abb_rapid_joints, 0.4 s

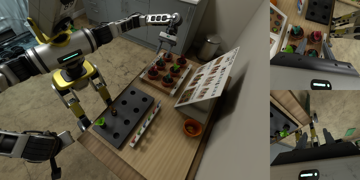R joints 119 42 -123 95 -55 90 46, 403 -220 174, -34 2 -94, -6 -100 0, 54. L joints 120 109 -103 93 -58 102 -79, 284 479 203, 18 -61 -77, -96 -28 0, 54. Torso joints 335. Base. Camera 702 -84 748, -46 38 -81, 64 77 0
T_ROB_R: MoveAbsJ [118.9,41.8,-123.1,94.9,-54.7,89.8,46.2], vmax, fine, tool0;
T_ROB_R: g_MoveTo 53.6;
T_ROB_L: MoveAbsJ [120.0,108.9,-102.6,93.1,-58.1,102.0,-79.3], vmax, fine, tool0;
T_ROB_L: g_MoveTo 53.6;
Set_torso [335.2];
Set_base [0.0,0.0,0.0];

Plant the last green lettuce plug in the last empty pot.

T_ROB_L: MoveAbsJ [117.8,95.7,-105.8,99.6,-50.9,95.5,-77.6], vmax, fine, tool0;
Set_base [-0.1,0.0,0.0];
